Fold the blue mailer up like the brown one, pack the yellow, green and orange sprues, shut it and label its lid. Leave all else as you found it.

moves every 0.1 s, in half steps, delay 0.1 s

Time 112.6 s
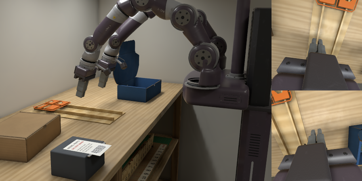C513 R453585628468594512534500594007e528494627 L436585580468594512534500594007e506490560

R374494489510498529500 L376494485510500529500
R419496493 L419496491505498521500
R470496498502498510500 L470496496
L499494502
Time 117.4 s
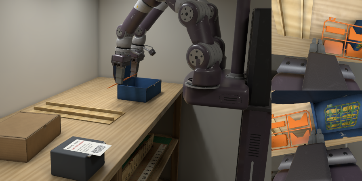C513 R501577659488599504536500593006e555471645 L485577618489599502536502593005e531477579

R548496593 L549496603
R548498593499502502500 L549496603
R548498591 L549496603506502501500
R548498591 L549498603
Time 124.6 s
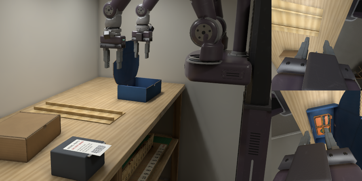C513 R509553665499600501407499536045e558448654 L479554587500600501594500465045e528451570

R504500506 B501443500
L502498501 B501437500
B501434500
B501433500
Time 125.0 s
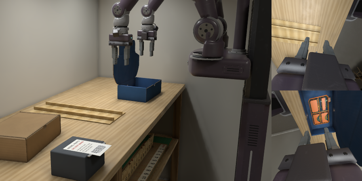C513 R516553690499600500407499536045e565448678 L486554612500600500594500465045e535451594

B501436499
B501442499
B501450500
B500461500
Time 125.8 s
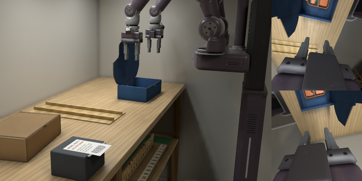C513 R526553721499600500407499536045e574448708 L495554643500600500593500464045e544451624

hold
hold
hold
hold
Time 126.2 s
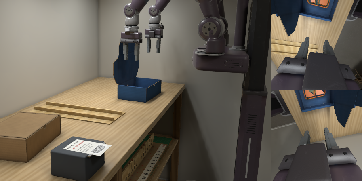C513 R525554720499600500407499536045e574448708 L495554643500600500593500464045e544451624

hold
hold
R465498512 L465498512
R429498525 L429498527
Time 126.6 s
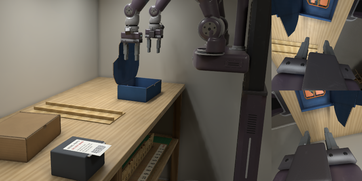C513 R523553721499600500407499536045e572449709 L493554643500600500593500464045e542452625

R408502532499500497500 L408500537499500497500
R412504530 L411504536
R433514522 L433512527
R459524515500500500497 L459524515499502502497
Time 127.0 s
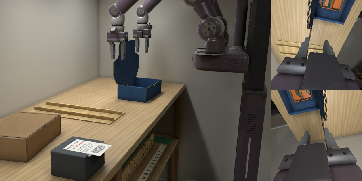C513 R505555727501600500407501536045e560458713 L475556650502600500593498464045e530462629

R483538507500500500496 L481538506501502503496
R496546503499500502497 L495546502501500503497
R502534501 L500532500
R503512499502500501497 L502512501500500500497
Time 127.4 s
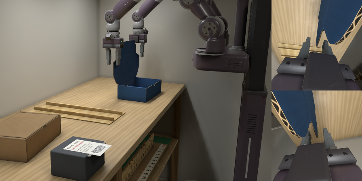C513 R503563728501600499407502536039e555463714 L472563651501600500593499464039e526468631

R503498499502500501500 L503500499500500500500
R501496498500500500497 L504498497500500500497
hold
R503500499500500500497 L503498499500500500497
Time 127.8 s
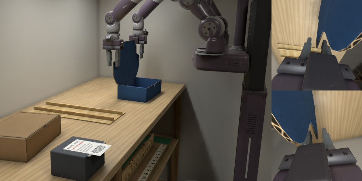C513 R503563728502600500407502536033e555464714 L473564651501600499593498464033e526468631

L502498501
R503498499499500502497 L502498501500500500497
hold
R502498501500500500497 L503498499500500500497
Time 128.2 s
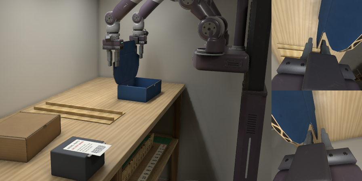C513 R503563728501600499407501536027e555463714 L473564652502600499593498464027e526468631

hold
R501498498502500501497 L501498498501500503497
hold
R503498499500500500497 L503498499500500500497
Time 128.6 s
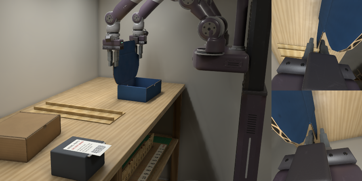C513 R503563728501600500407501536021e555463714 L472564651501600500593499464021e526468631

L503498499
R502498501500500500497 L502498501500500500497
hold
R503498499500500500497 L503498499500500500497
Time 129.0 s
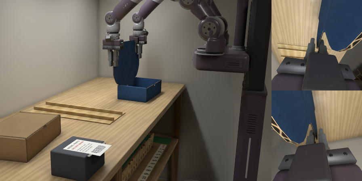C513 R503563728501600500407501536015e555463714 L472564652501600500593499464015e526468631

hold
R501498498500500500497 L503498499500500500497
R501498498
R503498499500500500497 L503498499500500500497
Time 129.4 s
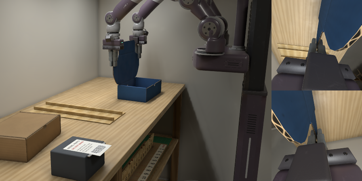C513 R503563728501600500407501536009e555463714 L473564652501600500593499464008e526468631

hold
hold
hold
R505500498502510501500 L505498498500490500500
R509500496501520503500 L511498496499480502496
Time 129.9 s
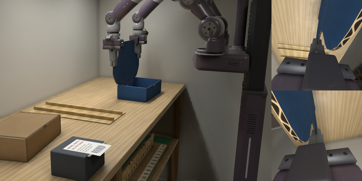C513 R503563728501600500407501537003e555463714 L473564651501600500593499464003e526467631

R514500494499524502500 L513498496499476502500
R514500494500524500500 L513498496500476500500
R513500493502526501500 L515500496500474500508
R513500491502528501500 L514500498500472500500
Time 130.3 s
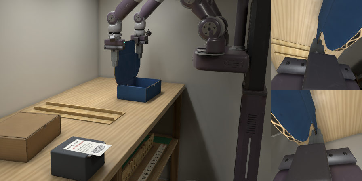C513 R505563727500600500414500552003e557462713 L475564651500600500598500481002e528466631

R514500489500530500500 L516500499500470500500
R514500489500530500500 L516500499500470500500
R512500488499528502500 L518500500500470500500
R512500488499528502500 L518500500499470502500
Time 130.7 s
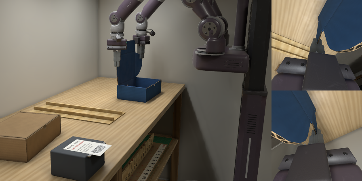C513 R508563725500600500427499568003e558460712 L478564650500600500600500501003e530464630

R511500487500530500500 L517500502499470502500
R512500486500532500500 L517500502502468501500
R510500485500532500500 L518500504502468501500
R510500485500532500500 L518500504502468501500
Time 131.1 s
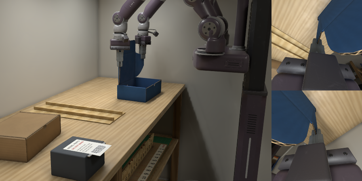C513 R510563723499600500444499583003e560459711 L481564651498600500597502523003e532462630

R510500485501532503500 L518500504500468500500
R508500484501534503500 L517500506500468500500
R508500484499532502500 L515500505502468501500
R506500483499532502500 L514500507502468501500
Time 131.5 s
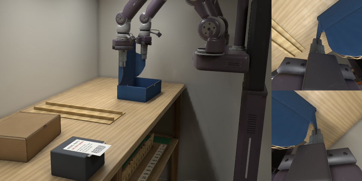C513 R511563720498600501465498594003e561457709 L484564652498600500589502545003e534461631

R504500482499532502500 L515500510502468501500
R504500482500532500500 L515500510502468501500
R504500482500530500500 L513500509502468501500
R504500482499530502500 L513500509502468501500
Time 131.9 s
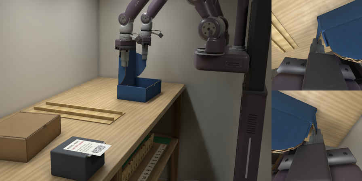C513 R512563717497600502488498599003e562457707 L487564653497600501576502565003e535460631

R502500483499530502500 L513500511500470500500
R501500485499528502500 L511500510500472500500
R501500485499526502500 L511500510502474501500
R501500485499526502500 L511500510502474501500
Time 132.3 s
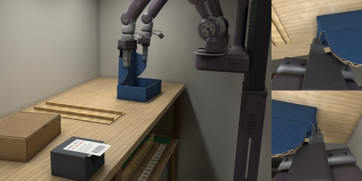C513 R513563714496600502509499600003e562456706 L489564655496600501560502580003e537459632

R499500484499526502500 L511500510502474501500
R499500484499526502500 L508500511502472501500
R497500483499530502500 L509500513502468501500
R497500483496532503500 L509500513504468500500
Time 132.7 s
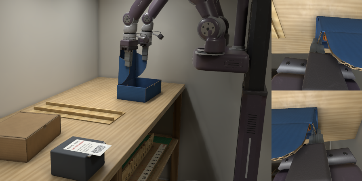C513 R512564711495600502529499596003e562456704 L491564658495600502543501590003e538459633

R501500485493522510500 L511500510512480504500
R503502490490506520500 L509502504521494506500
R505502494488498525500 L511502501529502510500
R507500495487496527500 L510500498529502510508
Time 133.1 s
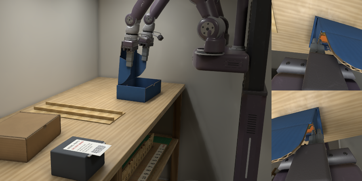C513 R512564709486599498540508591004e566455705 L492565659491599511532492594004e540457631

R508500497486498520496 L510500498525502504508
R510502498482498513497 L509500500523504498500
R506502496478496509500 L507502499523504494508
R507500495475496510508 L508504497524502492508
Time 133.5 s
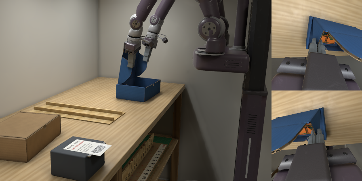C513 R514565708474596488536522591007e570455708 L494565659490596528536478591008e541457626

R515504492472496515508 L515508496529504492508
R523512489474496521508 L524512496533504496500
R529520487482496522508 L528518494530504508508
R530526488493498523508e538532501 L529524492521502515508e509518482
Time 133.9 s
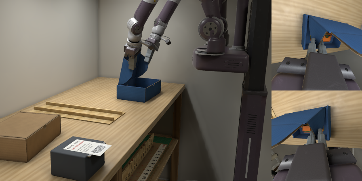C513 R516567706464589471528540587013e577461711 L497568658493589546538460583013e542462620

R531534487501500525508 L529532490517500520508
R531542487505500525500 L529538490513500522500
R529546486506498528508 L529542492513500527508
R527548487508498529500e496536503 L524544492514500529500e528532489
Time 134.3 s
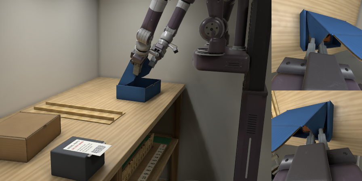C513 R522573704448581473519542589015e586469708 L503575656480581555545458579014e547469617

R521548490509498531500 L518544495513502531500
R514546494510498529500 L513542496513502529500
R509528496508500520500e487530504 L508524497508500520500e523544489
R505510498
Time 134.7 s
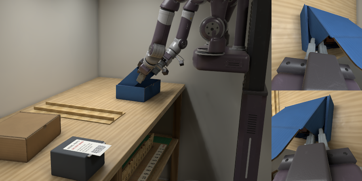C513 R525583703432570479511538592015e584477709 L506584655464570562554462575014e551479614

hold
R501498498497498501500
hold
hold
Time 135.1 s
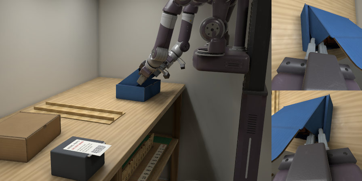C513 R526583703431569480510537592014e584477709 L506584655463569562554462575013e552479614

hold
hold
L502500501
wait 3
R501500498 L504496504502502501517
L507494508
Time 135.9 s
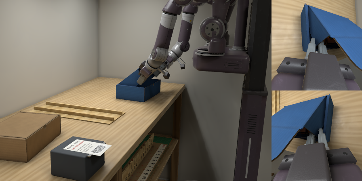C513 R526583703431569479510538592014e584477709 L506584655463569562555462575015e552479615

hold
L504494500e495492502
Re498500504 L512480481e493474492
Re501500503 L515466461500500500503e491460478
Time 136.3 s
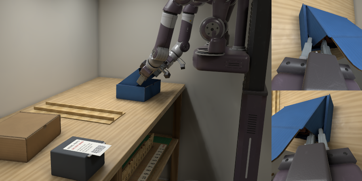C513 R525583703431569479510538592014e583477709 L508582654463569562555462575030e551477614

L494480445e474474467
Re498500504 L469498442499502497512e453494465
Re501500503 L448492456488508492500e454480480
L441470475476516486513
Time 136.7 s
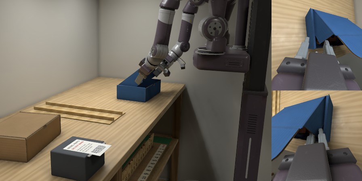C513 R526583703431569479510538592014e583477709 L505580644465570562555462574045e547474609

L442448496466520483500
L447442512464522482509
L464456536467522486500
L483476561470522488509
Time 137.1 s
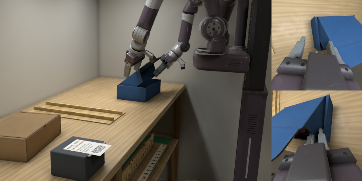C513 R526583703431569479510538592014e584477709 L493570644483586548562472573067e539462612

L502492581473522491500
L512502593476522490509
L516506597478520491500
L517508596478520491509
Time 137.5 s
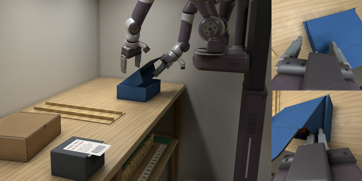C513 R526583703431569479510538592014e584477709 L494569664497595531572481566085e534459630

L515506595478520491500
L514506588478520491500
L510502556485512495500
L505500521
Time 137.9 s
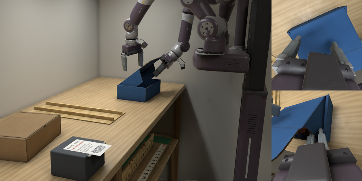C513 R526583703431569479510538592014e584477709 L497571682506599515579486559094e533465644

hold
hold
hold
hold
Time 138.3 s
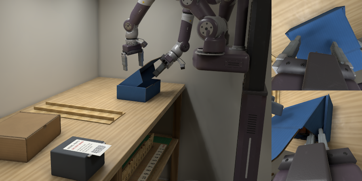C513 R525583703431569479510538592014e584477709 L497571682506599516579486559094e533465644

hold
R501496494500500500516 L501506498499500502500
R501496489e495494497 L501516498497500501500
R500496491e494496499 L501520498496500503500
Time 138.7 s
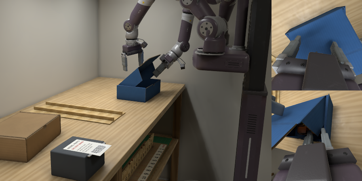C513 R526583702431569479510538592030e583477708 L497572682506599515579486559094e533466645

R504494497e494494504 L501520498496500503500e496508507
R521478508e503476513 L501514498e500514504
R538464519500498500504 L501508498497500501500
R536478536e497474543 L500510500496506503500e501508503
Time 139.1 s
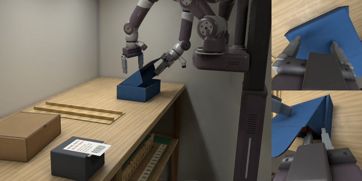C513 R529579704431569479510538592034e584473710 L497575682505599513580488559094e532468646

R522500549498500499497 L496518503496512504500
R517508542496500485500 L489530508496516504500
R519498525496500471497 L483538512496518504500
R524482505495500464500 L477536515497518505500
